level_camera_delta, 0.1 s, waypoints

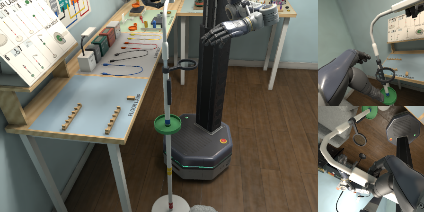R 9 297 1148, 96 2 -28, -2 100 0, 16, tips 14 31 124, 23 62 125, 5 62 125, -10 38 58, -22 42 51. L 201 455 1028, -63 77 12, 71 50 49, 96, tips 15 12 123, 21 -106 124, 4 -106 125, -13 -107 122, -28 -104 102. Base. Camera 1604, -3 60 80, 100 5 0

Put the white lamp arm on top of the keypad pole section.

R500528500500500500486t503528489i499486495m500484493r500500500l500500500 L500500500500500500500 B500500500
